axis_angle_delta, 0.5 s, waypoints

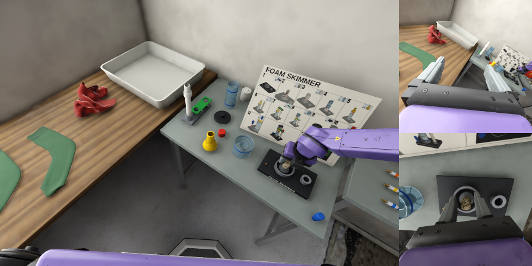R 463 -327 68, 21 -7 -98, -37 -93 -1, 40. L 208 530 290, 93 -31 -21, -25 -93 27, 94. Base. Head 3 53. Camera 124 4 690, 59 3 -80, 5 -100 0

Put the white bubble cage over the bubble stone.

right position: 1.1 -0.9 6.0; rotation: 0.96 0.25 0.13 0.3
left position: 0.0 0.0 0.0
base: 0.0 0.0 0.0
